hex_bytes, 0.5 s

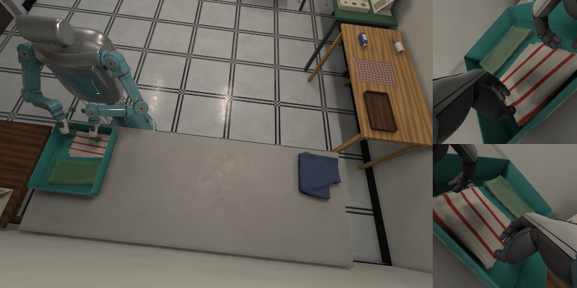R -895 1308 608, 1 99 15, 1 15 -99, 25, tips 15 27 124, 21 66 125, 5 66 126. L -721 1309 591, 1 99 16, 20 -16 97, 25, tips 15 -27 124, 21 -66 125, 4 -66 125. Base. Camera 2195, 6 92 38, 100 -6 0

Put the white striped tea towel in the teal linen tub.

7F88187D47E67F3802BC58008008008008008008008008007FE7E97D18257FD800BD3800800800800800800800800800800800800
